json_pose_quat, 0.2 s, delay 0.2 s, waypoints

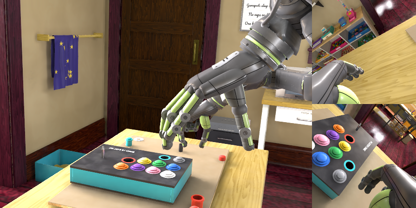R 417 -278 102, 0 1 -100, 99 -10 0, 36, tips 15 21 125, 24 72 126, 6 73 125, -10 40 65, -21 39 59. L 422 266 294, 0 0 -100, -100 0 0, 96, tips 15 12 123, 21 -106 124, 4 -106 125, -13 -107 122, -28 -104 102. Base. Camera 468 773 461, 6 -97 -23, -100 -8 5
{"right": {"position": [0.417, -0.278, 0.102], "rotation": [0.002, -0.742, -0.670, -0.001], "gripper": 0.036, "thumb": [0.015, 0.021, 0.125], "index": [0.024, 0.072, 0.126], "middle": [0.006, 0.073, 0.125], "ring": [-0.010, 0.040, 0.065], "little": [-0.021, 0.039, 0.059]}, "left": {"position": [0.422, 0.266, 0.294], "rotation": [0.001, 0.707, -0.707, 0.000], "gripper": 0.096, "thumb": [0.015, 0.012, 0.123], "index": [0.021, -0.106, 0.124], "middle": [0.004, -0.106, 0.125], "ring": [-0.013, -0.107, 0.122], "little": [-0.028, -0.104, 0.102]}, "base": [0.000, 0.000, 0.000]}

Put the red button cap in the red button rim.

{"right": {"position": [0.358, -0.346, 0.083], "rotation": [0.002, -0.708, -0.706, -0.003], "gripper": 0.038, "thumb": [0.015, 0.020, 0.125], "index": [0.024, 0.073, 0.126], "middle": [0.006, 0.073, 0.126], "ring": [-0.010, 0.040, 0.066]}, "left": {"position": [0.422, 0.266, 0.293]}, "base": [0.000, 0.000, 0.001]}
